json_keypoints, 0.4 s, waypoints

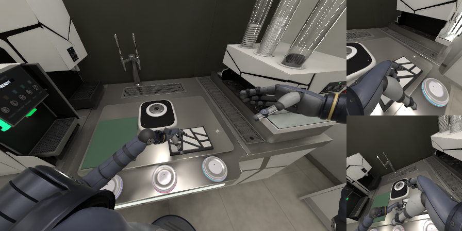R 469 -74 1383, -23 85 -47, 97 25 -2, 96, tips 15 -12 123, 21 106 124, 4 106 125, -13 107 122, -28 104 102. L 474 114 1054, 5 -70 -71, -100 -8 1, 70, tips 15 11 123, 15 -104 124, 7 -43 74, -10 -40 64, -22 -39 59. Camera 127 32 1595, 67 28 -69, 39 -92 0
{"right": {"points": [495.8, -175.9, 1439.4, 412.6, -87.9, 1383.7, 524.9, -59.2, 1381.8], "thumb": [15.0, -12.0, 123.1], "index": [21.1, 105.6, 124.2], "middle": [3.9, 106.2, 125.3], "ring": [-12.5, 106.7, 121.6], "little": [-28.1, 104.3, 102.2]}, "left": {"points": [467.5, 198.3, 1138.7, 428.8, 110.3, 1054.0, 518.4, 117.4, 1053.3], "thumb": [15.1, 11.1, 123.4], "index": [14.8, -104.1, 124.2], "middle": [6.7, -43.3, 73.6], "ring": [-9.7, -39.8, 63.6], "little": [-21.5, -39.0, 58.6]}}

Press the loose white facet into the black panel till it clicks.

{"right": {"points": [495.4, -175.9, 1439.6, 412.2, -87.9, 1383.8, 524.6, -59.3, 1381.9]}, "left": {"points": [433.6, 217.9, 1156.8, 386.4, 126.0, 1080.4, 478.1, 125.0, 1080.0], "thumb": [15.0, 12.6, 123.0], "index": [15.0, -105.2, 124.1], "middle": [6.7, -43.2, 74.2], "ring": [-9.7, -39.8, 65.6], "little": [-21.5, -39.0, 59.6]}}
